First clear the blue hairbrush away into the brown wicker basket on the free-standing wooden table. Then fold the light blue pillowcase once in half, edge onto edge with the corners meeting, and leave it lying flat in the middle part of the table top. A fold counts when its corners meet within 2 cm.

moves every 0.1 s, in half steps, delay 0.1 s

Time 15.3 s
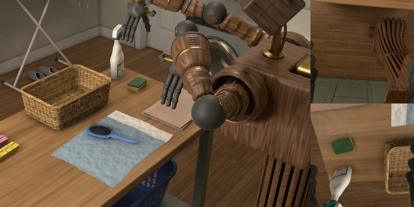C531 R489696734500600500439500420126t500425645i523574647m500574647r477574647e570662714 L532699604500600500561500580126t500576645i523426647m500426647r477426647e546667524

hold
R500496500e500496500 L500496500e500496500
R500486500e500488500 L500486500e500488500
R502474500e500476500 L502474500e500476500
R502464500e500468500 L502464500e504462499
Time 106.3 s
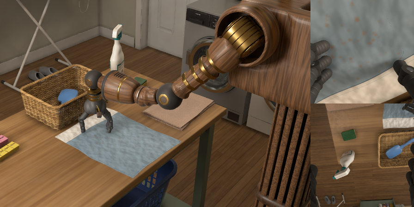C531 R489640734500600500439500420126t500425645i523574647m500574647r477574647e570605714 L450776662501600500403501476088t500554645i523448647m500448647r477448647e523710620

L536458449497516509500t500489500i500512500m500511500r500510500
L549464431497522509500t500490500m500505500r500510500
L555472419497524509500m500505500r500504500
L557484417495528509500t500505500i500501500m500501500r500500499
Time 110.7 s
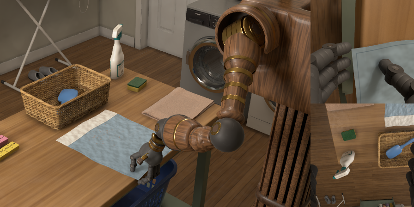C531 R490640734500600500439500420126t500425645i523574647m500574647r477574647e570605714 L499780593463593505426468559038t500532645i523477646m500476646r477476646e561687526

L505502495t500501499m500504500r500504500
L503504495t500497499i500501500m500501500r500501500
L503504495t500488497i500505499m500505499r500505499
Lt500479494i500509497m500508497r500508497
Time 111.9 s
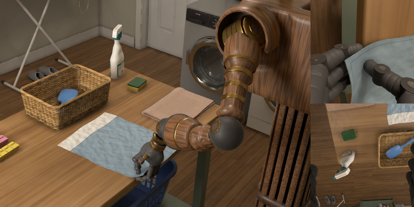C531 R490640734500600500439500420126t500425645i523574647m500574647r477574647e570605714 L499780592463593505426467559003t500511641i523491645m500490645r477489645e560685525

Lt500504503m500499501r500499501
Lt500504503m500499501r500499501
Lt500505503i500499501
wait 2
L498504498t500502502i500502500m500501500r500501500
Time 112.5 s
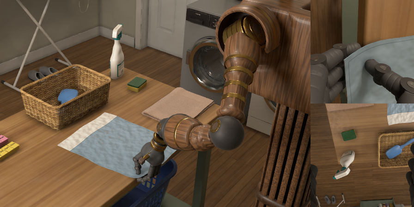C531 R490640734500600500439500420126t500425645i523574647m500574647r477574647e570605714 L500780592463593505426467559007t500512642i523489646m500488646r477487646e560684525

L495506497t500497500i500504499m500504499r500504499
L496504499t500493498i500506498m500506498r500506498
L497502496498500498500t500493498i500506498m500506498r500506498
L497500496
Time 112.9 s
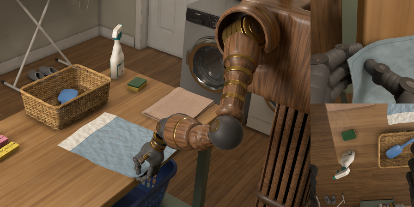C531 R490640734500600500439500420126t500425645i523574647m500574647r477574647e570605714 L500779592463593505426468559002t500511642i523493645m500491645r477491645e559684525

L499498496t500494498i500503499
L500494498t500494498m500504499r500503499
L500492500t500495499
L500490500t500499500i500500501m500502499r500501500
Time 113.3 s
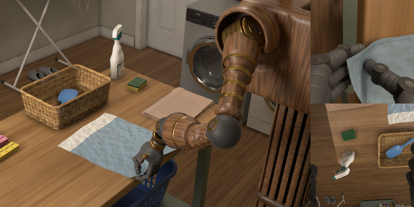C531 R489640734500600500439500420126t500425645i523574647m500574647r477574647e570605714 L499779592464593504426469560001t500510642i523495645m500491646r477492645e558683524

L500490500t500500501i500499501m500501500r500500501
L500488500
L502490500i500501500m500502500r500501500
L502494500t500499500
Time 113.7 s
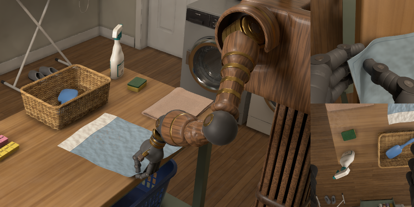C531 R489640734500600500439500420126t500425645i523574647m500574647r477574647e570605714 L499776592464593504426469560001t500510643i523494646m500491646r477492646e555679524

Lm500503500
Lt500498499m500503499r500502499
Li500502499
Lr500502500
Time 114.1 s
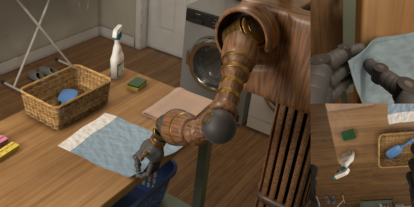C531 R489640734500600500439500420126t500425645i523574647m500574647r477574647e570605714 L500776592464593504426469560001t500510643i523494646m500492646r477493645e554678523

Lr500501500
L498494502500498498500t500498500i500501500
L497484507497496496500t500499500m500502499
L492470512493492493500
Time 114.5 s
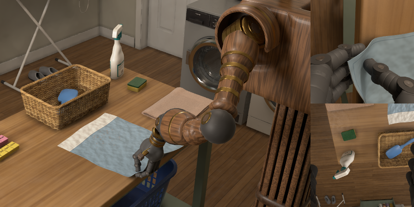C531 R490640734500600500439500420126t500425645i523574647m500574647r477574647e570605714 L499775592465593503425470559001t500511644i523495646m500492646r477493646e553678523

L487458519490488490500
L480450526491484485500
L469444530493482483500m500502500
L457438534497480482500
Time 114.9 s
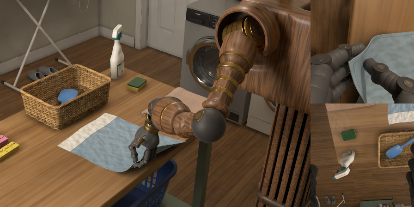C531 R490640734500600500439500420126t500425645i523574647m500574647r477574647e570605714 L496765597473596494417480552001t500511644i523495646m500492646r477493646e547679526

L450442537500480480500
L442450539503482481500
L436458542504484489500
L433466544503484495500
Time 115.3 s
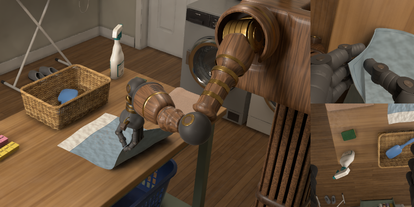C531 R489640734500600500439500420126t500425645i523574647m500574647r477574647e570605714 L484753605488599492409492540001t500511644i523495646m500492647r477493646e539689536

L431474545502486498500
L428480543502488500500
L426486543502488500500
L424494544502488500500
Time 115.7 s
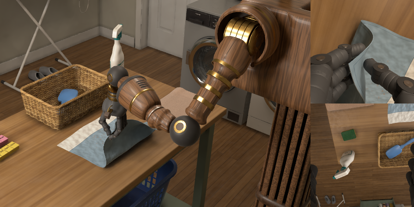C531 R489640734500600500439500420126t500425645i523574647m500574647r477574647e570605714 L469748615491599493405494530001t500511644i523495646m500492647r477493646e534705556

L424504542497490496500t500498499m500502499
L424512540493494493500t500497499
L424516542493494493500t500496499i500502500m500503499r500502500
L428524539493494495500i500502499
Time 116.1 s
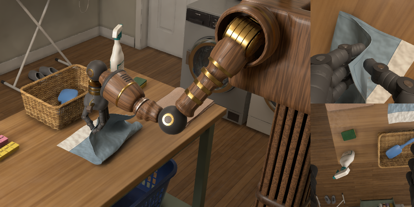C531 R489640734500600500439500420126t500425645i523574647m500574647r477574647e570605714 L452750624497600490403500524001t500511644i523495646m500492647r477493646e525711581

L433536534491494497500t500495498i500503499m500504498r500503499
L438548529492494501500m500505498
L445558524492494503500t500495498
L450564519493494505500
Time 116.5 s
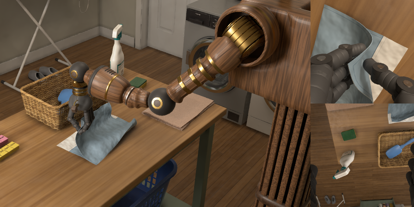C531 R489640734500600500439500420126t500425645i523574647m500574647r477574647e570605714 L437758632501599485402504519001t500510644i523496646m500492647r477494646e516706603

L458562515495494507500
L467552510495494507500
L475540506
L484526503497498505500
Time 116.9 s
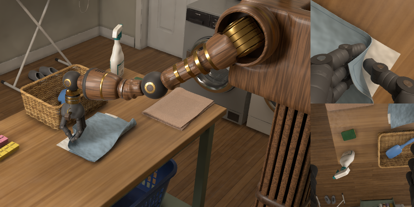C531 R489640734500600500439500420126t500425645i523574647m500574647r477574647e570605714 L429771636499598481401502515000t500510644i523496646m500492647r477494646e509697616

L492510499
L498502498t500497499i500501500m500504499r500501500
Lt500499500m500503499
hold
